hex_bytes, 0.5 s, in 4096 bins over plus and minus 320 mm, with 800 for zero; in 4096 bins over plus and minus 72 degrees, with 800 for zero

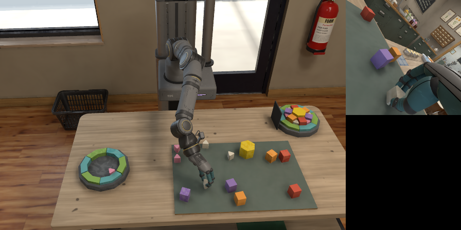R 111 932 703, 12 98 -18, 53 -21 -82, 18, tips 13 22 105, 20 53 106, 6 53 106. Base. Camera 974, -1 66 76, 100 1 0

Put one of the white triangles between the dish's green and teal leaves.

5F268170B8027B5934F53800800800800800800800800800800800800
